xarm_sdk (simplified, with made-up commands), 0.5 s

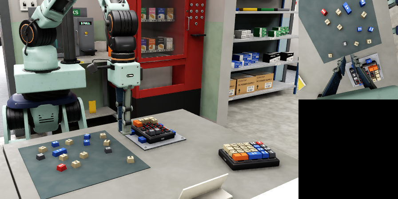R 574 168 70, 1 0 -100, -100 -4 -1, 22. Camera 1341 -91 385, -88 38 -28, 40 92 0
arm.set_servo_cartesian([574.3, 167.7, 70.1, -179.5, -0.2, -87.5])
arm.set_gripper_position(133)

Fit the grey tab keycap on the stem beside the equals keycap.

arm.set_servo_cartesian([578.7, 114.5, 41.5, -179.7, -0.5, -89.8])
